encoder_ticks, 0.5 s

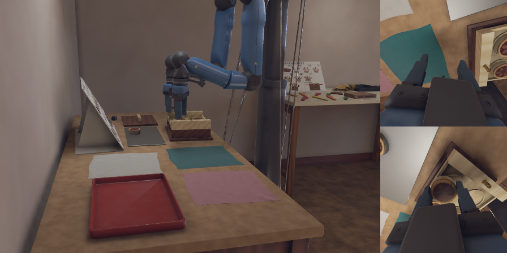R joints -36 2 105 0 -107 80, 376 -5 119, 0 0 -100, -70 -71 0, 52. L joints 5 -9 121 0 -112 -28, 367 244 144, 0 0 -100, -39 -92 0, 64. Torso joints 802. Base. Camera 546 1728 460, -14 -96 -24, -99 14 1
1644,2069,3246,2045,831,2960,52,2109,1947,3425,2045,771,1727,64,802,0,0,2048

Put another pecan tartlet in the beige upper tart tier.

1568,1984,3337,2045,825,3036,50,2109,1946,3425,2045,771,1727,64,802,0,0,2048
